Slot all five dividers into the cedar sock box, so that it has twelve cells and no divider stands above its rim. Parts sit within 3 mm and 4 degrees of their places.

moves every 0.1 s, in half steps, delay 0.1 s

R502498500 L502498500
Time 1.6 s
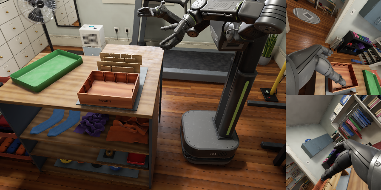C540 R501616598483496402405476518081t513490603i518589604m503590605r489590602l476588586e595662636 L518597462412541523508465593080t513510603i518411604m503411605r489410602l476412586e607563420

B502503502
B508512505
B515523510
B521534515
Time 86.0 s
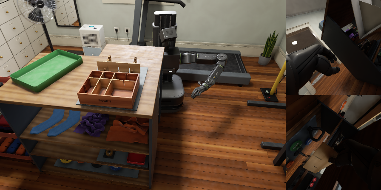C540 R441822602439517422579498438000t513535604i522545605m506546606r491535547l482536542e455796721 L595773563447571454553570547019t513477604i519445606m506445605r492466555l482467550e671741652

R500500502500500500500
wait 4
R500500500 L500496500
Re504496498 L500490500e500492500
Re508494497 L500486502e500486500
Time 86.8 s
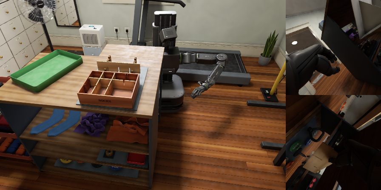C540 R441822602440517422579498438000t513535604i522545605m506546606r491535547l482536542e455795722 L595773562447571454553570547019t513477604i519445606m506445605r492466555l482467550e671741652

Re512492497 L500482502e500480500
Re512490497 L500480502e500478500
Re514488495 L500474500e500476500
Re517488493 L500470500e500472500
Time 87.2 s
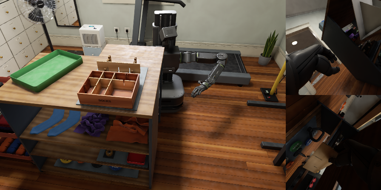C540 R441822602440517422579498438000t513535604i522545605m506546606r491535547l482536542e457794721 L595770563447571454553570547019t513477604i519445606m506445605r492466555l482467550e671737652

Rt500529484m497483489r500501500e519486493 L500466500e500468500
Re519484491 L500464502e500464500
R500500500e521482492 L500460502e500460500
Re523480490 L500458502e500458500
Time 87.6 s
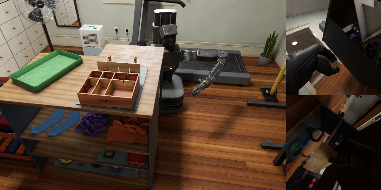C540 R441822602440517422579498438000t513535604i522545605m506546606r491536547l482536542e460792720 L595765562447571454553570547019t513477604i519445606m506445605r492466555l482467550e671733652

Re523478488 L500454502e500456500
Re523476486 L500452500e500452500
Re525474486 L500448500e500450500
Re525472484 L500446500e500448500
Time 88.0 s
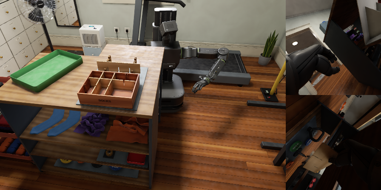C540 R441822602440517422579498438000t513535604i522544605m506546606r491536547l482536542e465787718 L595757563447571454553570547019t513477604i519445606m506445605r492466555l482467550e671723652

Re525470482 L500444502e500446500
Re524470480 L500444502e500446500
Re524470480 L498442502e500446500
Re522470480 L498440502e500444500
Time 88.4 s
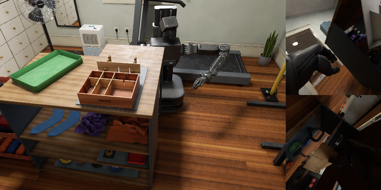C540 R441822602440517422579498438000t513535604i522544605m507546606r491536547l482536542e469783714 L595748563447571454553570547019t513477604i519445606m506445605r492466555l482467550e671714652

Re520470477 L500440502e500444500
Re518468477 L500440502e500444502
Re518468475 L500444500e500446500
Re516466475 L500444500e500448500
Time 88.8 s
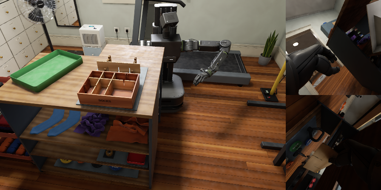C540 R441822602440517422579498438000t513535604i522544605m507546606r491536547l482536542e473777710 L595738563447571454553570547019t513477604i519445606m506445605r492466555l482467550e671704652

Rt502530483e514466473 L500446500e500448500
Re514466471 L500446502e500448500
Re514466469 L500448502e500448500
Re512464469 L498446502e500448500
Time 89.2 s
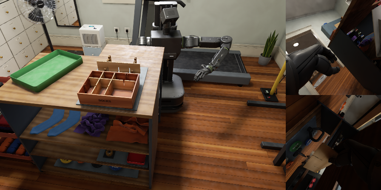C540 R441822602440517422579498439000t513535604i522544605m507546606r491536547l482536542e475772705 L595729562447571454553570547019t513477604i519445606m506445605r492466555l482467550e671695652

Re509464467 L498448502e500448500
Re509462467 L500446502e500448500
Re507462462 L500448502e500448500
Re505462460 L500450502e500450500
